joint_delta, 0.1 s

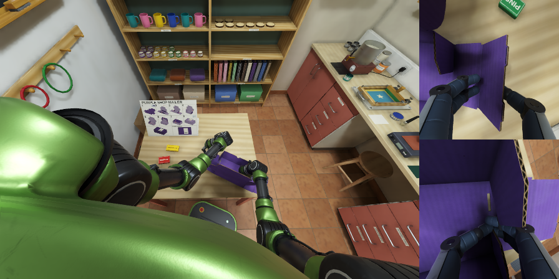R joints -14 2 69 30 -66 95, 435 -107 815, -1 -19 -98, -4 -98 20, 0, tips 0 -2 139, 12 2 142, -12 11 144. L joints -15 15 60 -40 -99 -82, 467 189 880, -27 9 -96, 8 99 7, 22, tips 0 15 143, 12 -24 147, -12 -24 147. Torso joints 822. Base. Camera 93 25 1812, 47 19 -86, 38 -93 0

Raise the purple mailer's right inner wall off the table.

R501501488505510492500t500513492i500490495m500479492 L604490525594552420506t500507502i500500500m500500500 B500500500
